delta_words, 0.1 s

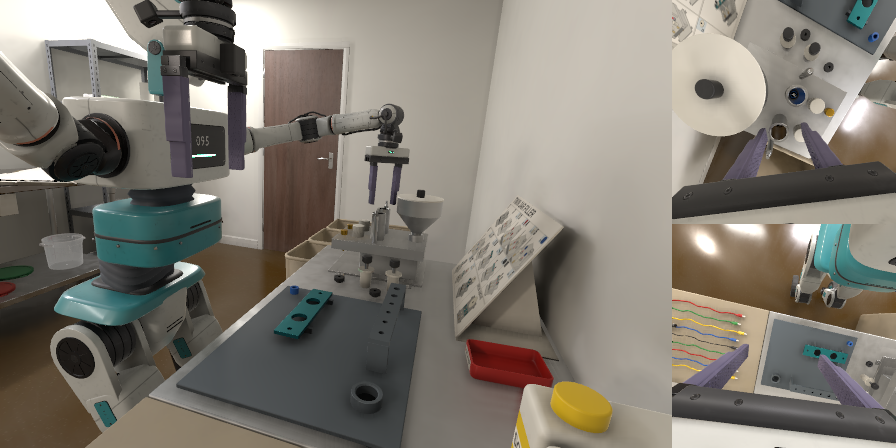R -176 47 511, 0 100 0, 23 0 97, 128. L 157 181 1087, -2 100 -1, -96 -2 -29, 63. Base. Camera 394, 1 24 97, 100 -6 0

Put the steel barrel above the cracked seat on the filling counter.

R right 0 L right 8 down 20 away 11 tipaway 1 open 1
